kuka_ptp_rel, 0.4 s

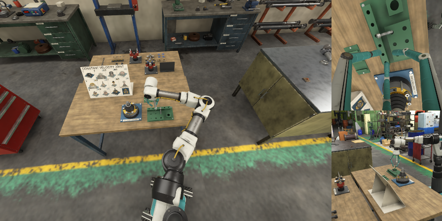R joints 92 112 -84 118 87 -93 -57, 294 -670 110, 3 -10 -99, 46 88 -8, 32, tips 0 -22 200, 19 11 199, -19 11 199. Torso joints 315. Base. Head -76 56. Camera 46 -81 988, 14 -54 -83, -97 -24 0

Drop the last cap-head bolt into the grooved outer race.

PTP_REL {A1 -2.73, A2 4.64, A3 -2.66, A4 3.15, A5 -4.89, A6 6.10, A7 -23.07}
GRIP(31.8)
